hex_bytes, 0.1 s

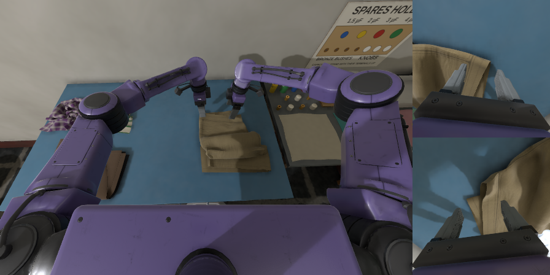R 120 578 461, -13 99 -6, 4 -5 -100, 80. L -17 578 462, 10 99 -11, -3 11 99, 60. Base. Head 0 62. Camera 1433, 0 88 47, 100 0 0

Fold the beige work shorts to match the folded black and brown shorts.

8067FC8377F78007FF2728078068368008008005B9800800800800800
